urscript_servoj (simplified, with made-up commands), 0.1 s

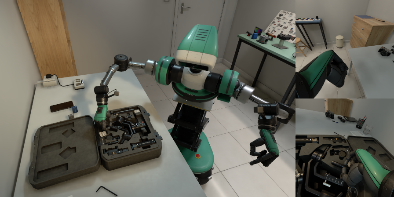R joints -47 103 65 97 110 -47 10, 604 -323 824, -6 36 -93, 99 16 0, 1, tips 17 34 107, 19 56 108, 6 44 64, -11 43 56, -22 42 51. L joints 77 75 -29 110 60 -79 89, 624 375 981, 47 -39 -79, -64 -77 0, 0, tips 21 -44 80, 17 -48 124, 6 -44 74, -10 -41 66, -22 -39 59. Torso joints 96. Base. Camera 1235 215 1615, -73 -35 -58, -45 89 2
right: servoj([-0.8209, 1.7947, 1.1364, 1.6922, 1.9164, -0.8282, 0.1777])
right: rq_move(253)
right: set_thumb([0.017, 0.034, 0.107])
right: set_index([0.019, 0.056, 0.108])
right: set_middle([0.006, 0.044, 0.064])
right: set_ring([-0.011, 0.043, 0.056])
right: set_little([-0.022, 0.042, 0.051])
left: servoj([1.3445, 1.3075, -0.5127, 1.9124, 1.0476, -1.3782, 1.5447])
left: rq_move(255)
left: set_thumb([0.021, -0.044, 0.080])
left: set_index([0.017, -0.048, 0.124])
left: set_middle([0.006, -0.044, 0.074])
left: set_ring([-0.010, -0.041, 0.066])
left: set_little([-0.022, -0.039, 0.059])
set_torso([0.096])
set_base([0.000, 0.000, 0.0000])

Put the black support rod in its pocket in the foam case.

right: servoj([-0.8246, 1.7974, 1.1352, 1.6863, 1.9208, -0.8208, 0.1761])
right: rq_move(255)
right: set_thumb([0.018, 0.039, 0.105])
right: set_index([0.020, 0.050, 0.105])
right: set_ring([-0.011, 0.044, 0.056])
right: set_little([-0.021, 0.042, 0.052])
left: set_ring([-0.010, -0.041, 0.067])
set_base([0.000, 0.000, 0.0001])
